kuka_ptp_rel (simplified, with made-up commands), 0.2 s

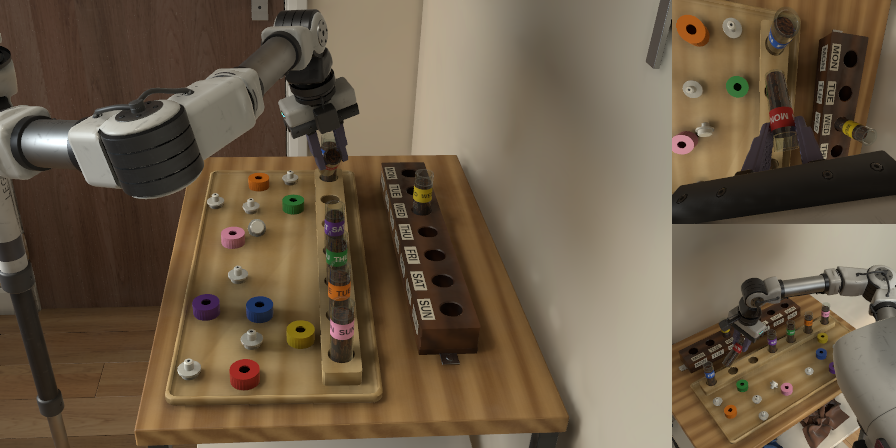R joints 26 103 -83 111 -84 79 -37, 666 283 132, 16 22 -96, 81 53 26, 29. Torso joints 601. Base. Camera 939 -804 696, -20 83 -53, 97 25 2

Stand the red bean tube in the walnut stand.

PTP_REL {A1 -6.14, A2 2.81, A3 -2.29, A4 -5.18, A5 -1.74, A6 2.71, A7 -4.28}
GRIP(16.6)
